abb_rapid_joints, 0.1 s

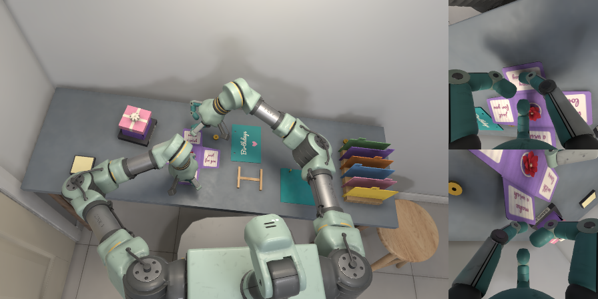R joints 74 8 -68 72 -124 90 123, 569 104 900, 2 52 -86, 2 86 52, 10, tips 0 0 147, 17 9 108, -17 10 108. L joints 58 37 -66 121 -150 119 133, 411 127 816, 2 -14 -99, -14 98 -15, 9, tips 0 0 147, 16 -10 108, -17 -9 108. Torso joints 319. Base. Camera -14 144 1929, 43 -12 -90, -6 -99 11
T_ROB_R: MoveAbsJ [73.8,7.5,-67.7,72.0,-123.9,90.5,123.4], vmax, fine, tool0;
T_ROB_R: g_MoveTo 9.7;
T_ROB_R: Set_thumb [0.0,-0.2,147.2];
T_ROB_R: Set_index [16.9,9.2,108.0];
T_ROB_R: Set_middle [-16.6,9.6,108.5];
T_ROB_L: MoveAbsJ [57.8,37.3,-66.0,120.8,-150.2,119.1,133.1], vmax, fine, tool0;
T_ROB_L: g_MoveTo 9.3;
T_ROB_L: Set_thumb [0.0,0.1,146.7];
T_ROB_L: Set_index [16.0,-9.9,108.0];
T_ROB_L: Set_middle [-16.6,-9.4,108.2];
Set_torso [318.6];
Set_base [0.0,0.0,0.0];

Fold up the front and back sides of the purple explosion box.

T_ROB_R: MoveAbsJ [73.4,6.7,-67.8,69.0,-123.4,89.7,121.3], vmax, fine, tool0;
T_ROB_R: g_MoveTo 10.2;
T_ROB_R: Set_thumb [0.0,0.0,146.7];
T_ROB_R: Set_index [17.0,9.2,107.9];
T_ROB_R: Set_middle [-16.6,10.0,108.7];
T_ROB_L: MoveAbsJ [57.7,37.4,-66.3,120.4,-150.4,119.1,132.9], vmax, fine, tool0;
T_ROB_L: g_MoveTo 18.8;
T_ROB_L: Set_thumb [0.0,14.1,153.0];
T_ROB_L: Set_index [16.1,-10.0,107.9];
T_ROB_L: Set_middle [-16.8,-9.4,108.1];
Set_base [0.1,0.0,0.0];
